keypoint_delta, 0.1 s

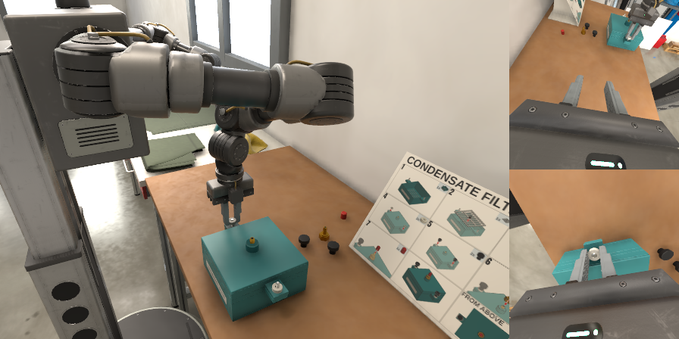R -63 534 697, 0 100 0, 89 0 45, 20. L -63 419 1127, 33 53 -78, -92 -1 -40, 40. Base. Camera 1454, 0 48 88, 100 0 0

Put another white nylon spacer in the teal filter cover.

R500505500505500503496500498 L500500500 B500500500
